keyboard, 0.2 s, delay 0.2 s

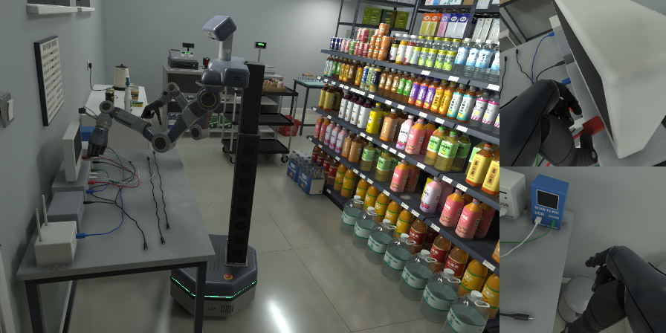R -521 594 2033, 1 94 -34, -100 0 -5, 72, tips 15 -12 123, 15 106 124, 6 44 74, -10 40 66, -21 40 59. L -663 628 1505, -34 93 -9, -30 -2 95, 16, tips 17 -25 106, 17 -69 108, 6 -43 75, -10 -41 66, -22 -39 59. Base. Camera 752, 4 37 93, 99 -10 0

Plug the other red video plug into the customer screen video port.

R> x1 L> f4
